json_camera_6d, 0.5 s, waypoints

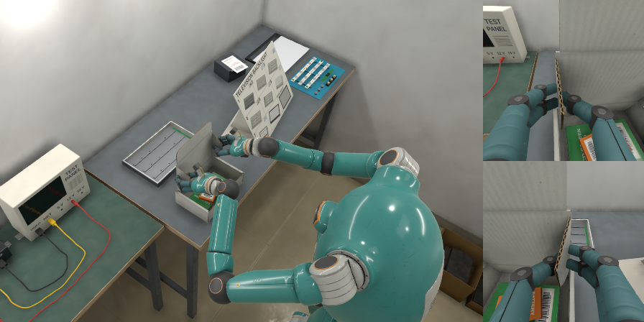R -97 -56 1653, -80 -4 59, 47 -66 59, 0, tips 0 -4 142, 12 13 147, -12 9 144. L -205 59 1541, -70 -14 70, 65 -53 54, 0, tips 0 1 142, 12 -15 148, -12 -13 144. Base. Camera 1386, 9 -64 -76
{"right": {"position": [-0.097, -0.056, 1.653], "rotation": [-0.367, -0.754, -0.545, 0.467, -0.656, 0.593], "gripper": 0.000, "thumb": [0.000, -0.004, 0.142], "index": [0.012, 0.013, 0.147], "middle": [-0.012, 0.009, 0.144]}, "left": {"position": [-0.205, 0.059, 1.541], "rotation": [-0.291, -0.837, -0.463, 0.652, -0.528, 0.545], "gripper": 0.000, "thumb": [0.000, 0.001, 0.142], "index": [0.012, -0.015, 0.148], "middle": [-0.012, -0.013, 0.144]}, "base": [0.000, 0.000, 0.000]}

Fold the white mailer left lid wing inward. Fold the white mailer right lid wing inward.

{"right": {"position": [-0.092, -0.040, 1.644], "rotation": [-0.322, -0.743, -0.587, 0.429, -0.667, 0.609], "gripper": 0.000, "thumb": [0.000, 0.015, 0.129], "index": [0.012, -0.015, 0.134], "middle": [-0.012, -0.007, 0.136]}, "left": {"position": [-0.187, 0.062, 1.546], "rotation": [-0.241, -0.829, -0.505, 0.680, -0.515, 0.522], "gripper": 0.000, "thumb": [0.000, -0.019, 0.129], "index": [0.012, 0.015, 0.134], "middle": [-0.012, 0.004, 0.137]}, "base": [0.000, 0.000, 0.000]}
